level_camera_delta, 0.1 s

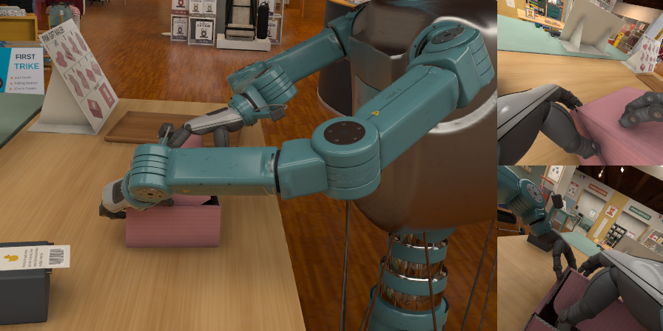R -78 404 1178, -22 94 -27, -96 -26 -13, 79, tips 15 -1 124, 22 93 125, 4 94 125. L -158 452 1134, 32 55 77, 94 -27 -19, 73, tips 15 -2 124, 21 -91 126, 4 -91 125. Base. Camera 1310, 2 31 95, 100 -6 0

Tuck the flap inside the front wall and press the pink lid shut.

R501508500500500500485t499505500i500500500m500498500 L500500500500500500499t500499500i500500500m500500500
